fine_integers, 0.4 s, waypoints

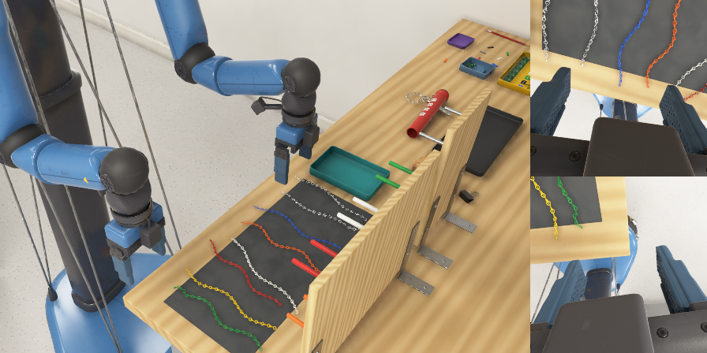R 396 -232 1001, 1 0 -100, -2 -100 0, 74. L 494 150 1017, 0 0 -100, 0 -100 0, 94. Camera 918 -671 1797, -39 64 -66, 84 54 3
39579,-23245,100135,-31392,256,-165,7428,49391,14996,101744,-31411,0,15,9400

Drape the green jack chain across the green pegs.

41524,-16853,93224,-31370,1525,-1285,4528,49402,15004,101755,-31415,0,5,9400
